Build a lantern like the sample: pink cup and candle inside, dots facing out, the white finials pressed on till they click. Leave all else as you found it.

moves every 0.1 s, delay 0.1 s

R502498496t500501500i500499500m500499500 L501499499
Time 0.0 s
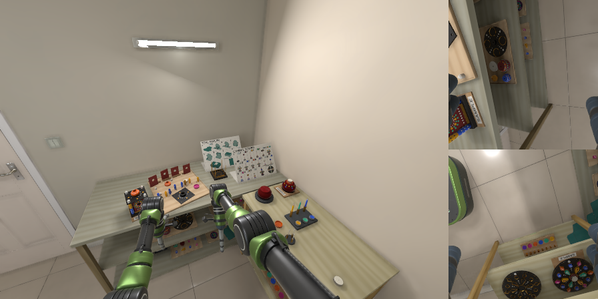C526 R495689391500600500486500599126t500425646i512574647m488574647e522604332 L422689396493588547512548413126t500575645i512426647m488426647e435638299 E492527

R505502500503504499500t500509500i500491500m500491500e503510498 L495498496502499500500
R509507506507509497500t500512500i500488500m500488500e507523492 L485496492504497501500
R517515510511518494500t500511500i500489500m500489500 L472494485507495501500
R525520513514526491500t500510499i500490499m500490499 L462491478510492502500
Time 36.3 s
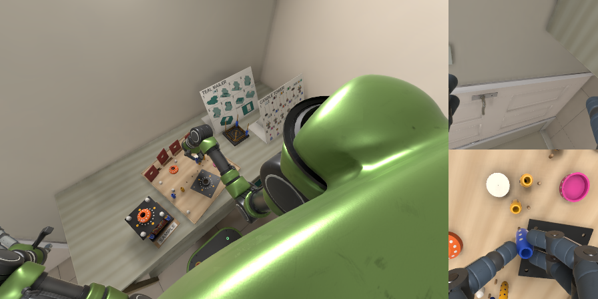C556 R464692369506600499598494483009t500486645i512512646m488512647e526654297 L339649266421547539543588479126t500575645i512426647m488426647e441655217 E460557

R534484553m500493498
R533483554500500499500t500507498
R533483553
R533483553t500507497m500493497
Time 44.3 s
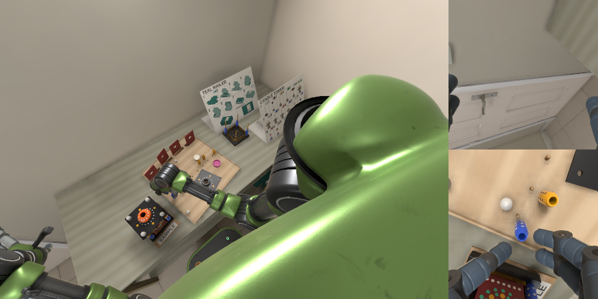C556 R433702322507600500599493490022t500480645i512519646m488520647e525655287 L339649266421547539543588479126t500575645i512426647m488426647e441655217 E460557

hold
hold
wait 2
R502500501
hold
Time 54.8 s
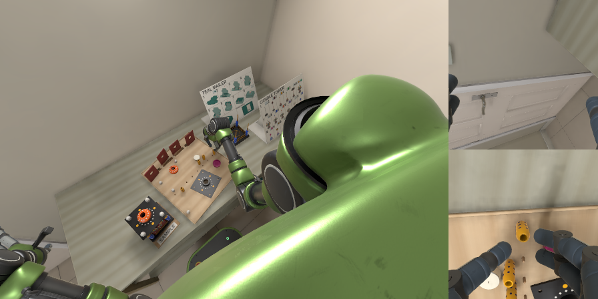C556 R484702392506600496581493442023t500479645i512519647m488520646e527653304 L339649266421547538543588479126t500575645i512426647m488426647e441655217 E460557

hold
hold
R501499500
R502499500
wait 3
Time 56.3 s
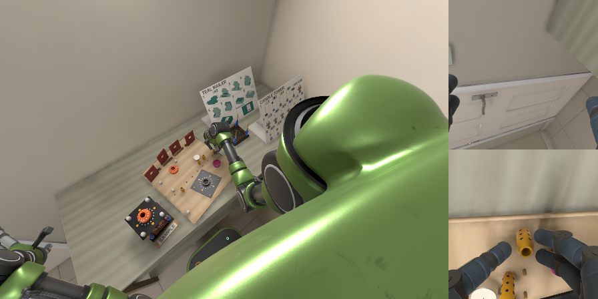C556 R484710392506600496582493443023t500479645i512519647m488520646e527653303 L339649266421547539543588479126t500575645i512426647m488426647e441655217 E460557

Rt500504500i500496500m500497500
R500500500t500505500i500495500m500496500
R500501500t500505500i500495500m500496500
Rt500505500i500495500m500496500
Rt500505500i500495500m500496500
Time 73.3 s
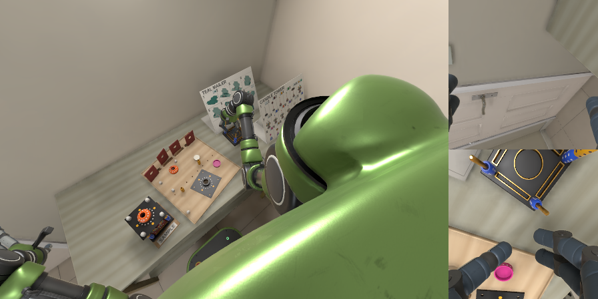C556 R506683405508600499598492482022t500480645i512519647m488519646e530648319 L339649266421547538543588479126t500575645i512426647m488426647e441655217 E460557

R449514462500500501500
R449514462
R449515462
R449516462
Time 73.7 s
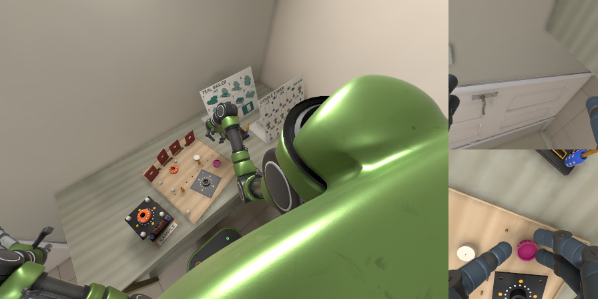C556 R487688392507600499598493482022t500480645i512519647m488519646e527651309 L339649266421547538543588479126t500575645i512426647m488426647e441655217 E460557

R451518462
R455521465
R461523470
R472522479
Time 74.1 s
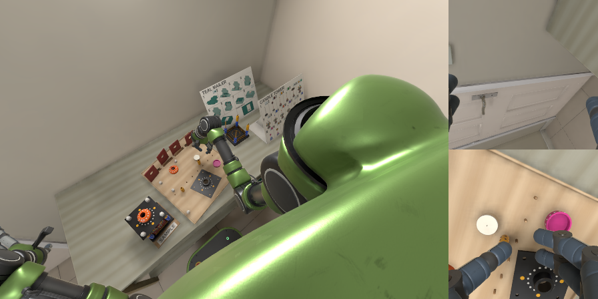C556 R470694379507600499598493482022t500480645i512519647m488519646e525653302 L339649266421547538543588479126t500575645i512426647m488426647e441655217 E460557

R484519488
R494512495
hold
hold
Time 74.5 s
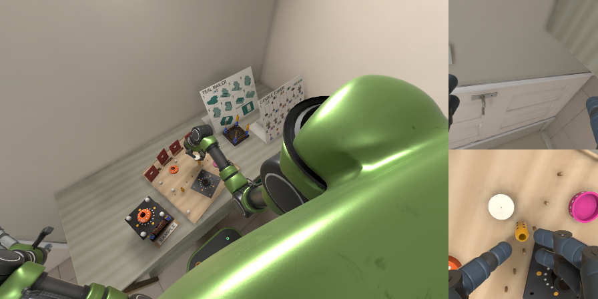C556 R462702373507600499598493482022t500480645i512519647m488519646e524653300 L339649266421547538543588479126t500575645i512426647m488426647e441655217 E460557

hold
hold
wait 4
R501509500
R501519500499500501500
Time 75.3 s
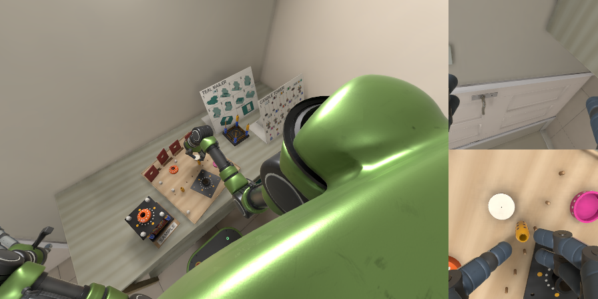C556 R462702373507600499598493482022t500480645i512519647m488519646e524653299 L339649266421547539543588479126t500575645i512426647m488426647e441655217 E460557

R501523500
R501520500
R500512500
hold
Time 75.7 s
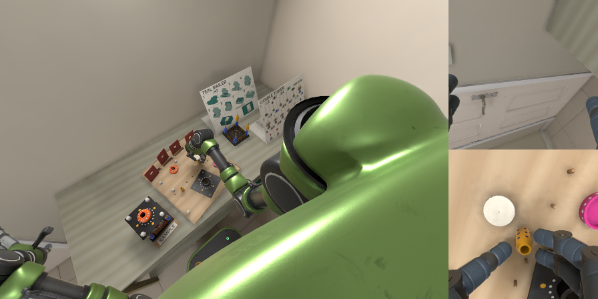C556 R462709374506600498598494482022t500480645i512519647m488519646e524653299 L339649266421547539543588479126t500575645i512426647m488426647e441655217 E460557

hold
hold
R501500499t500504500i500496500m500497500
Ri500495500m500496500
R501501499t500504500i500495500m500496500
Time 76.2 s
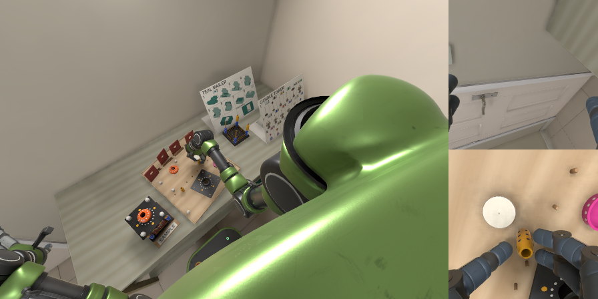C556 R462710374506600498598494482019t500481645i512517647m488518646e524653300 L339649266421547539543588479126t500575645i512426647m488426647e441655217 E460557

Rt500504500i500495500m500496500
Rt500504500i500495500m500496500
R501498500t500504500i500495500m500496500
R501490500t500501500i500499500m500499500
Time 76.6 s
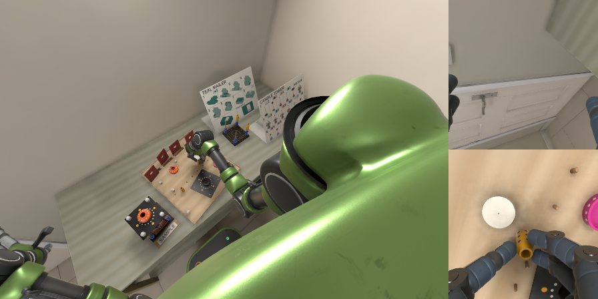C556 R462711374506600498598494482011t500485646i512512647m488514647e524653299 L339649266421547539543588479126t500575645i512426647m488426647e441655217 E460557

R502482501t500504498i500497498m500497499
R506474509t500508496i500495497m500495497
R513471518t500509496i500494497m500494497
R522469530i500494498m500493498
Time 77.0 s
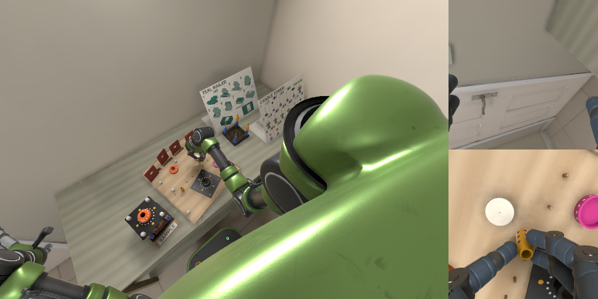C556 R463704375506600498598494482009t500487645i512512646m488514646e524653300 L339649266421547539543588479126t500575645i512426647m488426647e441655217 E460557

R528469539500500499500m500493498
R532470546i500494498
R534473548
R535474548500500499500
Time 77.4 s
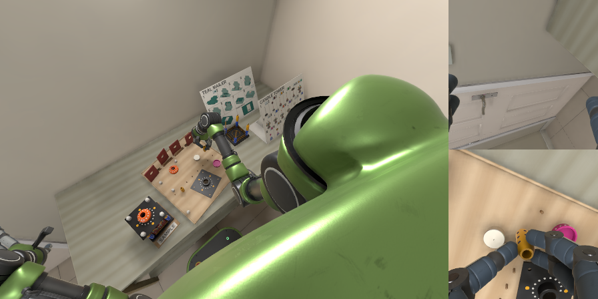C556 R473694389506600498598494482008t500487645i512511646m488514646e523651308 L339649266421547539543588479126t500575645i512426647m488426647e441655217 E460557

R535475548
R535475548
R535476548500500498500
R535476548
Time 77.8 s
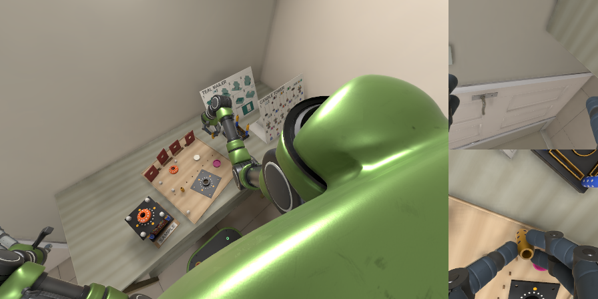C556 R485685406507600498598493482008t500487645i512511646m488514646e523646321 L339649266421547539543588479126t500575645i512426647m488426647e441655217 E460557

R535477548
R533480546
R530484541
R523490531501500499500
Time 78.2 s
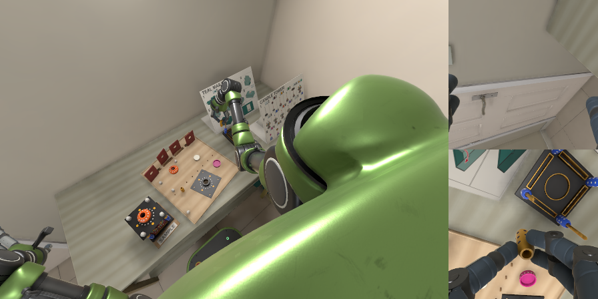C556 R497678423508600498598491482008t500487645i512511646m488514646e524638336 L339649266421547539543588479126t500575645i512426647m488426647e441655217 E460557

R516496521
R508499511
R503500504
hold
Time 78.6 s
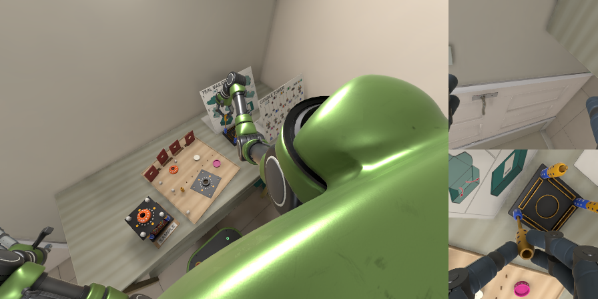C556 R502677431509600498598491482008t500487645i512511646m488514646e526632344 L339649266421547538543588479126t500575645i512426647m488426647e441655217 E460557

hold
hold
hold
R500499498
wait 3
R499500499499500500500
R499502499498500500500
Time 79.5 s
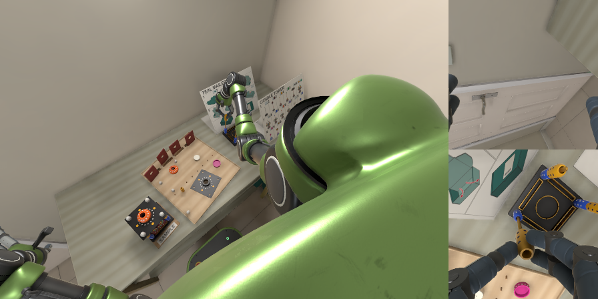C556 R502677431509600499598491482008t500487645i512511646m488514646e526632344 L339649266421547538543588479126t500575645i512426647m488426647e441655217 E460557

R499505500
R500509499t500506498m500493497
R500512499
R500516498
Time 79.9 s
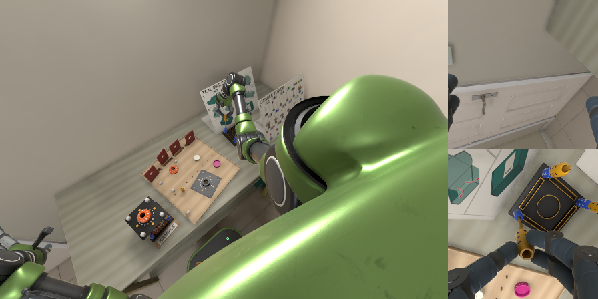C556 R502679431509600497598490482008t500487645i512511646m488514646e526632345 L339649266421547538543588479126t500575645i512426647m488426647e441655217 E460557

R500525499
R500534499
R500534499
R500528498
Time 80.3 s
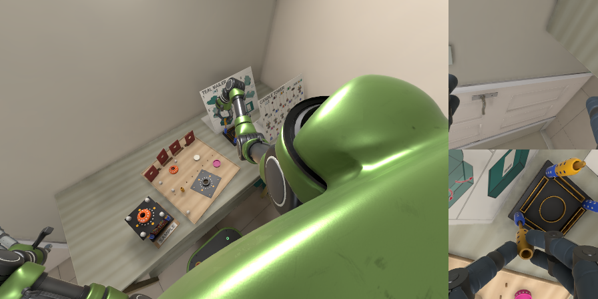C556 R502687431509600497598490482008t500487645i512511646m488513646e526632344 L339649266421547539543588479126t500575645i512426647m488426647e441655217 E460557

R500517498
hold
R500501499500500500500
hold
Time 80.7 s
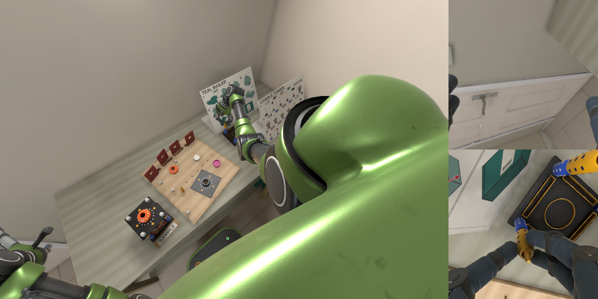C556 R502695431509600497598490482008t500487645i512511646m488513646e526632344 L339649266421547538543588479126t500575645i512426647m488426647e441655217 E460557

hold
Rt500505498i500496498m500495498
R500498499t500502500i500498500m500498500
R500497499t500499500i500501500m500501500
R500495499t500498500i500502500m500502500
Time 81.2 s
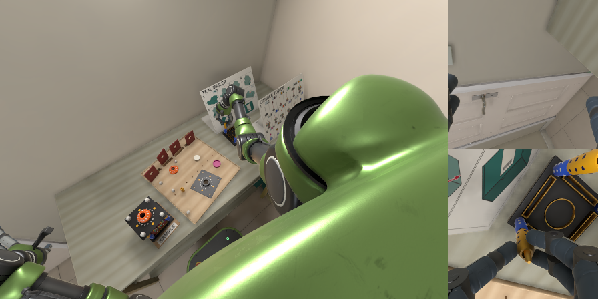C556 R502695431509600496598490482009t500486645i512511646m488513646e526632344 L339649266421547538543588479126t500575645i512426647m488426647e441655217 E460557

R500488499t500497500i500503500m500503500
R500480497500499500500t500496500i500504500m500504500
R497471492500497500500i500504500
R492467483500494500500t500497500i500505500
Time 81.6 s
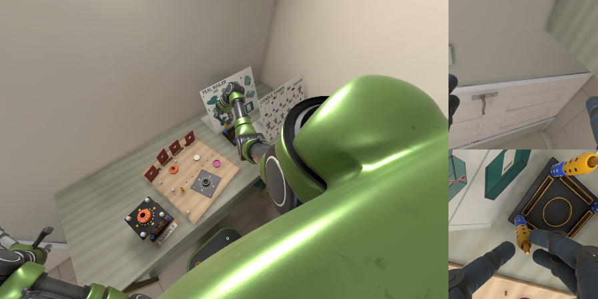C556 R501691431509600496598490483017t500482645i512515647m488517646e526632344 L339649266421547538543588479126t500575645i512426647m488426647e441655217 E460557

R483470470500489500500
R476479457500485500500m500501500
R471491448500482500500t500499500
R469499444500481501500
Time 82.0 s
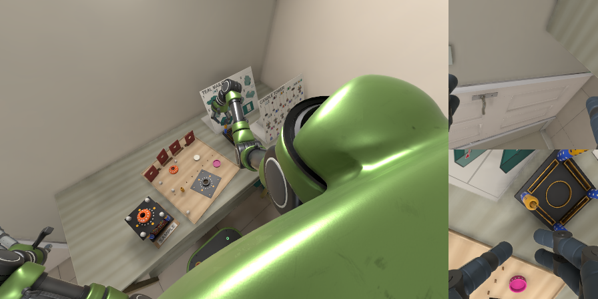C556 R495681420510600498599490496022t500480645i512519647m488519646e524637338 L339649266421547538543588479126t500575645i512426647m488426647e441655217 E460557

R468505443500480501500
R469508443500479501500
R469511443499479500500
R469511443499479500500
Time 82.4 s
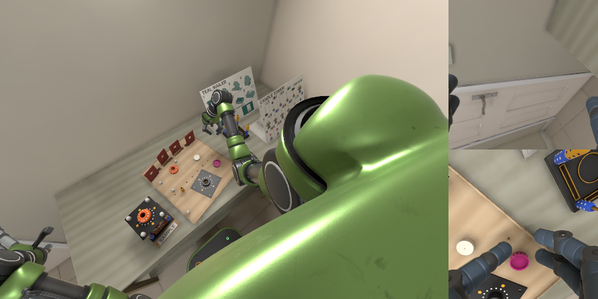C556 R484683401509600502597491521022t500480645i512519647m488519646e522645325 L339649266421547538543588479126t500575645i512426647m488426647e441655217 E460557

R469512444499479501500
R469511444500478501500
R470512444499478501500
R469511444499478501500
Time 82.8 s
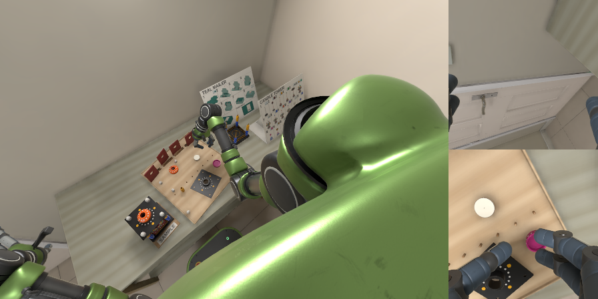C556 R473687381508600504588491546022t500480645i512519647m488519646e521650313 L339649266421547538543588479126t500575645i512426647m488426647e441655217 E460557

R469512444499479501500
R469512444500479501500
R470512444500479501500
R470511445499479501500
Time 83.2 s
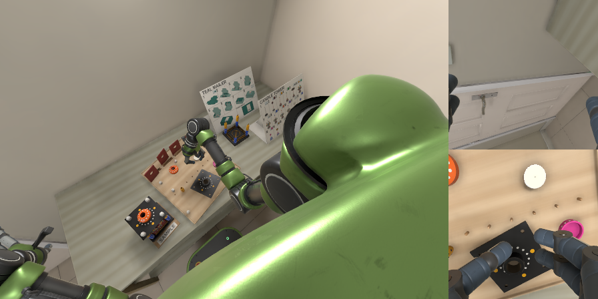C556 R463691364507600505576492565023t500480645i512519647m488519646e521652303 L339649266421547538543588479126t500575645i512426647m488426647e441655217 E460557

R470512445499480501500
R470513446499481501500
R472515448499483501500
R475515454499485501500
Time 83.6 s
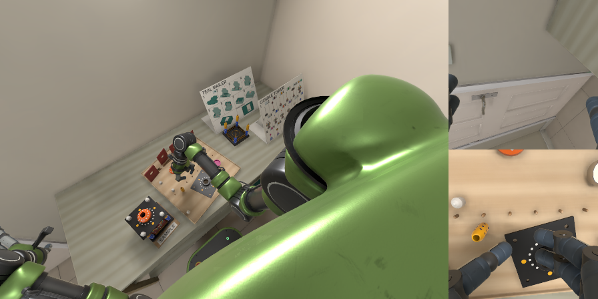C556 R450696342504600506555492583023t500480645i512519647m488519646e521653297 L339649266421547538543588479126t500575645i512426647m488426647e441655217 E460557

R482515466499489501500
R489513478499492501500
R495508489
hold
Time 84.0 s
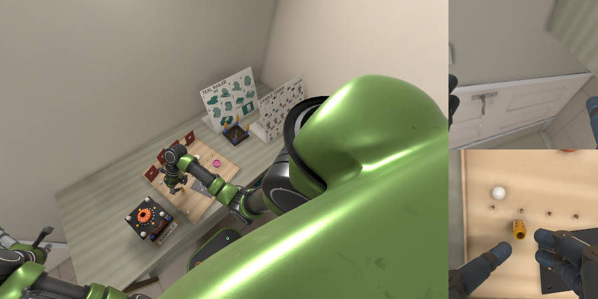C556 R444702331503600506543493590023t500480645i512519647m488519646e520654294 L339649266421547539543588479126t500575645i512426647m488426647e441655217 E460557

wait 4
R501500500
R502500501
hold
hold
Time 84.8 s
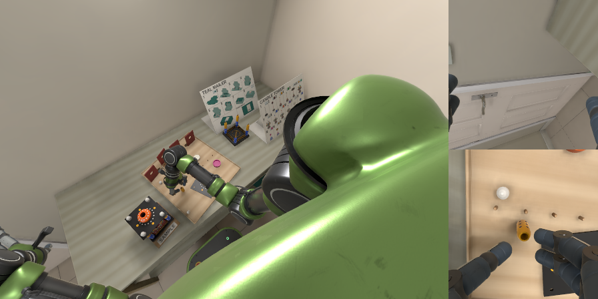C556 R444702330502600506543494590023t500480645i512519647m488519646e520654294 L339649266421547539543588479126t500575645i512426647m488426647e441655217 E460557

hold
R500509499
R499518499
R499522499
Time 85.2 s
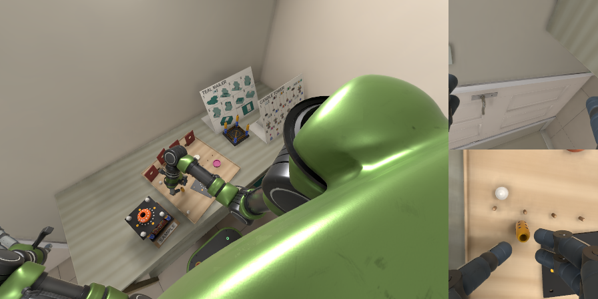C556 R444704331503600506543494590023t500480645i512519647m488519646e520654294 L339649266421547539543588479126t500575645i512426647m488426647e441655217 E460557

R500519500
R501512500
hold
hold
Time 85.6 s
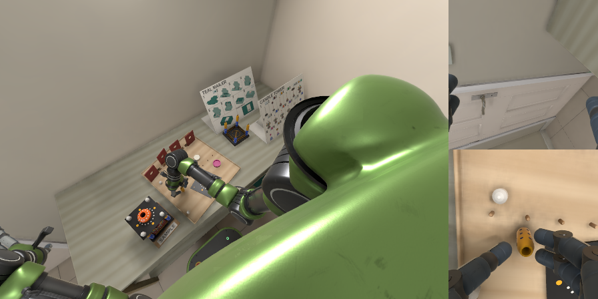C556 R443710331503600506543494590023t500480645i512519647m488519646e520654294 L339649266421547539543588479126t500575645i512426647m488426647e441655217 E460557

hold
Rt500504500i500495500m500496500
R500500500m500495500
R500501500t500504500i500495500
Rt500504500i500494500m500495500
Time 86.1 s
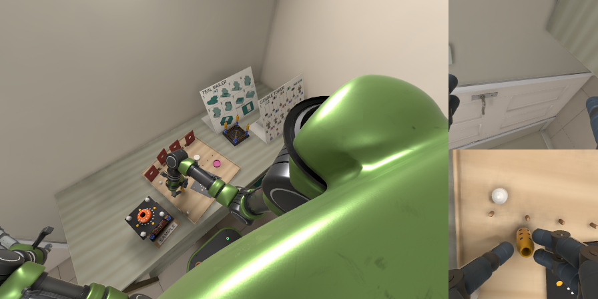C556 R443710331503600506543494590017t500482645i512516647m488517646e520654294 L339649266421547539543588479126t500575645i512426647m488426647e441655217 E460557

Rt500504500i500495500m500495500
R501497499t500502500i500494500m500495500
R503490499501500502500i500498499m500499499
R506481500503498505500t500505498i500496498m500498499
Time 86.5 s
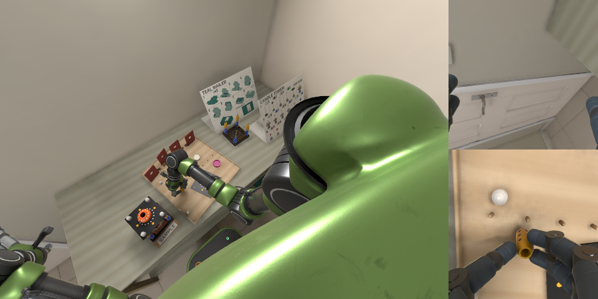C556 R443710331502600506543494590010t500485646i512512647m488512647e520654294 L339649266421547539543588479126t500575645i512426647m488426647e441655217 E460557

R515475506506492508500t500508497i500495497m500496498
R524473515509485511500t500509496i500494497m500495498
R536477524514477513500i500493498m500494498
R543480529520472513500i500493497
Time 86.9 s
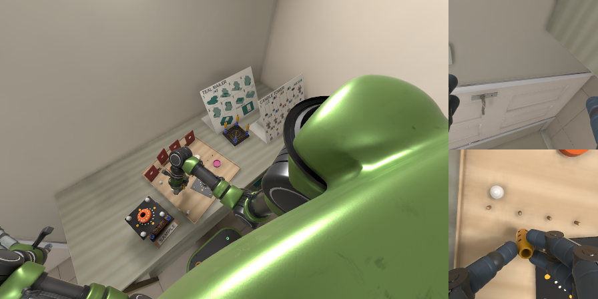C556 R447703333493599512536492593008t500487645i512512647m488512646e526655291 L339649266421547539543588479126t500575645i512426647m488426647e441655217 E460557

R547484530524470511500t500507498
R546486531527469508500i500492497
R545488532529469502500
R543489533529470496500
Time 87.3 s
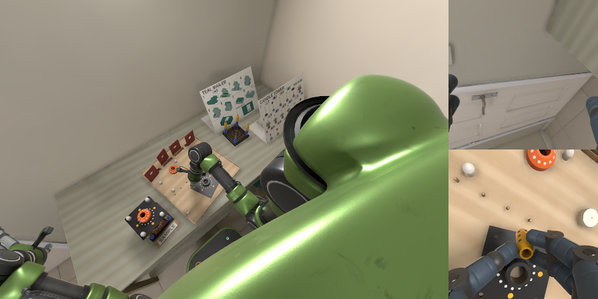C556 R462697344471591531505469595008t500487645i512512646m488512646e536655281 L339649266421547539543588479126t500575645i512426647m488426647e441655217 E460557

R542489535529470490500
R540488537527470485500
R539487539524470480500
R539486541520471476500
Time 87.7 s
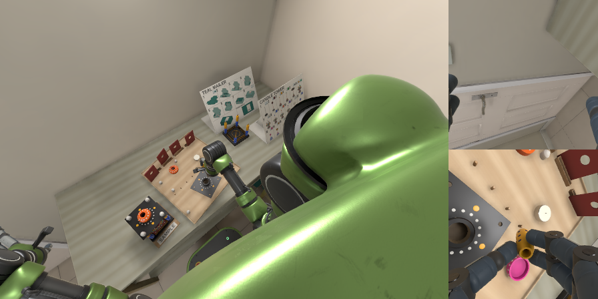C556 R476692357463580548468441574008t500487645i512511646m488512646e541655275 L339649266421547539543588479126t500575645i512426647m488426647e440655218 E460557

R538484542516471474500
R537483544513470472500
R537482546507470471500
R536481548502469471500
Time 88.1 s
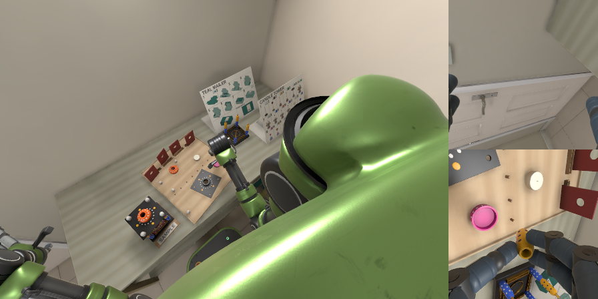C556 R490687371467579551429444542008t500487645i512511646m488512646e538655278 L339649266421547539543588479126t500575645i512426647m488426647e440655217 E460557

R535481550495469472500
R534481551490469474500
R534481553484469477500
R535482554481469480500
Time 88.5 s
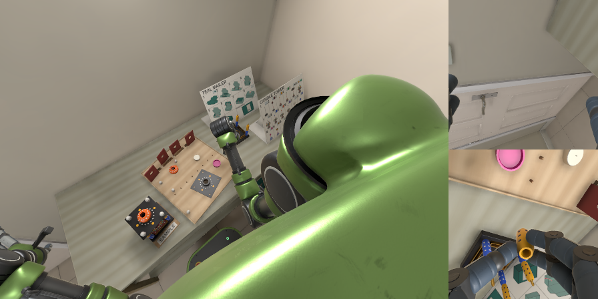C556 R502681388478590538405472511008t500487645i512511646m488512646e530655294 L339649266421547539543588479126t500575645i512426647m488426647e441655217 E460557

R535485553480470484500
R533489548481472489500
R527494537484478493500
R519499525489485496500
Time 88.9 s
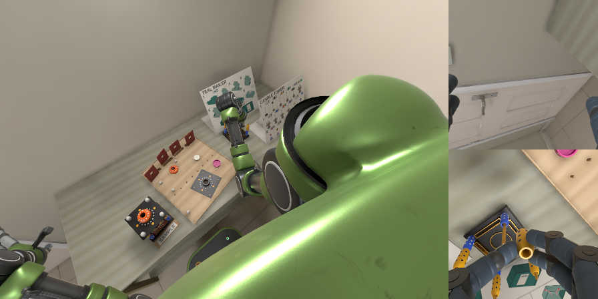C556 R514677405488599508403490479008t500487645i512511646m488512646e525648318 L339649266421547539543588479126t500575645i512426647m488426647e441655217 E460557

R510501513494492498500
hold
hold
hold
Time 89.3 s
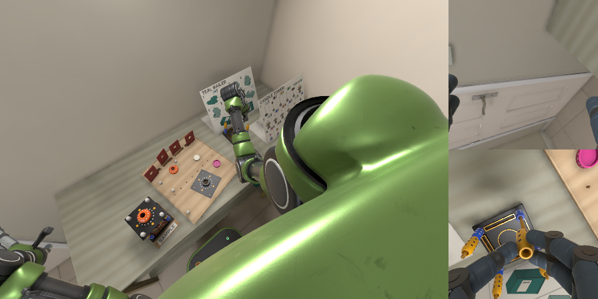C556 R519677412492600496406491467008t500487645i512511646m488512646e525644327 L339649266421547539543588479126t500575645i512426647m488426647e441655217 E460557

hold
hold
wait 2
R499499498
hold
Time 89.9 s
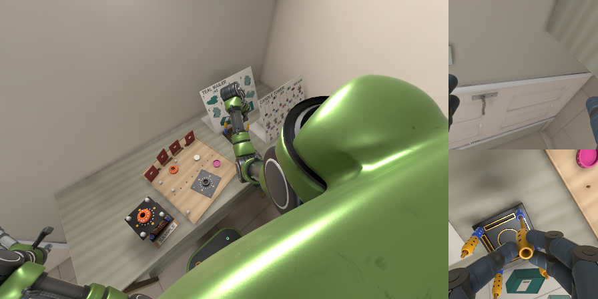C556 R519677412492600496406491467008t500487645i512511646m488512646e525644327 L339649266421547538543588479126t500575645i512426647m488426647e441655217 E460557

hold
hold
R499501499501500499500
R498503499501500498500
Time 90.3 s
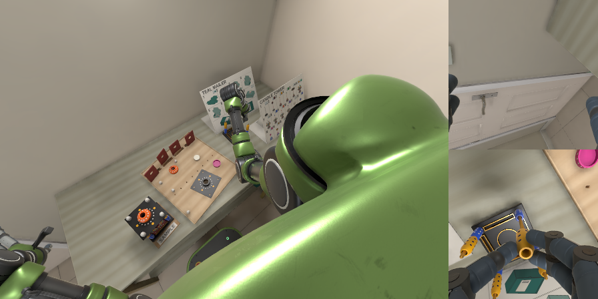C556 R519677412492600497406491467008t500487645i512511646m488512646e525644327 L339649266421547538543588479126t500575645i512426647m488426647e441655217 E460557

R498507498
R500509499
R501512499
R501516499
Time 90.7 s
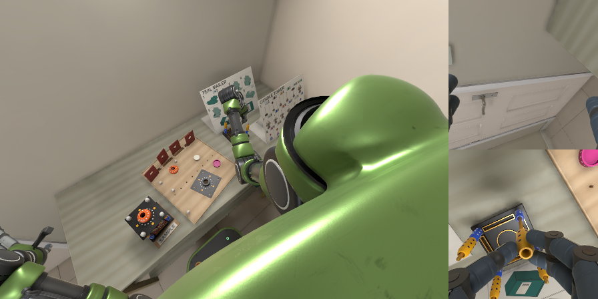C556 R518680412493600497406493466008t500487645i512511646m488512646e525644326 L339649266421547538543588479126t500575645i512426647m488426647e441655217 E460557

R501525499
R500534499
R500535498
R500529498501500500500
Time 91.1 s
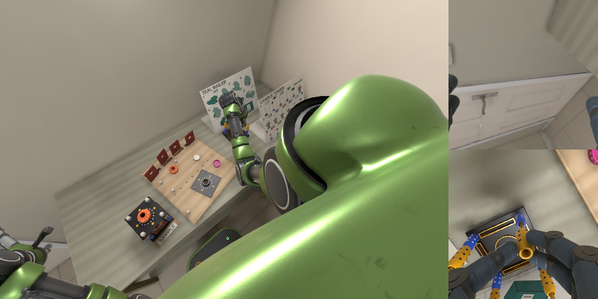C556 R518689412494600497406493467008t500487645i512511646m488512646e525645325 L339649266421547539543588479126t500575645i512426647m488426647e441655217 E460557

R500517499
hold
hold
hold
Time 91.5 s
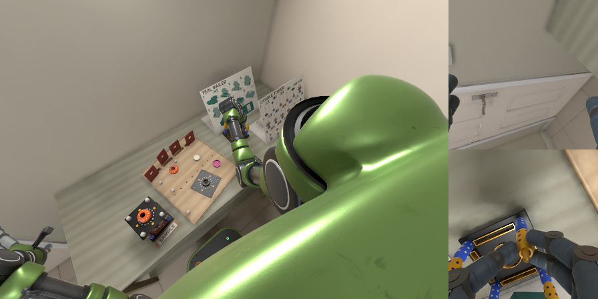C556 R518695412494600498406493466008t500487645i512511646m488512646e525646323 L339649266421547539543588479126t500575645i512426647m488426647e441655217 E460557

Rt500506498i500495499m500496499
R501498499t500502499i500498499m500499499
R501497499t500499500i500501500m500501500
R500496499t500498500i500502500m500502500
R500489499t500497500i500503500m500503500
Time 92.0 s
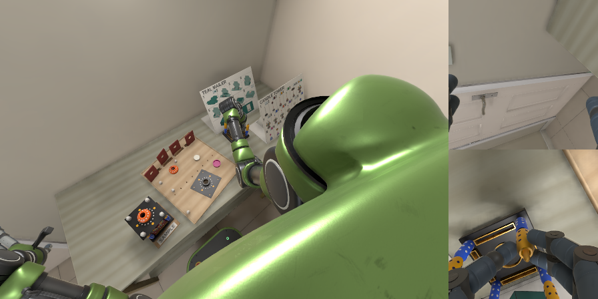C556 R518695412494600498406493466010t500485645i512513647m488513646e525646323 L339649266421547538543588479126t500575645i512426647m488426647e441655217 E460557

R499480498500499500500t500496500i500504500m500504500
R497469495500498500500t500488500i500513500m500512500
R493464489500496499500t500481500i500520500m500520500
R485471479500494499500i500518500m500518500
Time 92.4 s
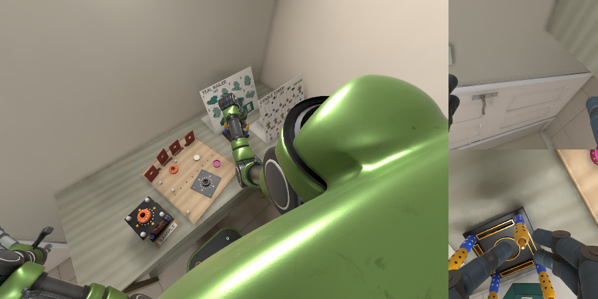C556 R518687411494600498407493465026t500477645i512521647m488520647e525646323 L339649266421547538543588479126t500575645i512426647m488426647e441655217 E460557

R478485469500493498500t500490500
R471503461500491498500
R468517456501490498500
R467528455501489499500
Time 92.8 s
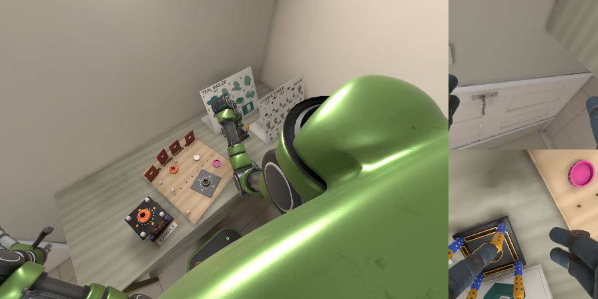C556 R510683400496600498410496456054t500464645i512535647m488535647e524649317 L339649266421547538543588479126t500575645i512426647m488426647e441655217 E460557

R468534456501488499500
R469537457500489499500
R470538459501489499500
R472538462501491499500
